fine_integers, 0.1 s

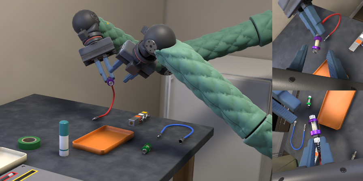R 899 46 1014, -28 59 -76, 90 -10 -41, 12. L 879 122 1043, 35 -72 -60, -82 8 -57, 42. Camera 1172 1429 1352, -25 -93 -26, -97 25 4
89856,4587,101424,-19242,-15032,-1980,1214,87891,12202,104323,15458,-22012,13258,4187

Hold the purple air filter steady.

89714,4527,101551,-19123,-15048,-1902,0,87866,12143,104255,15494,-21992,13269,4187
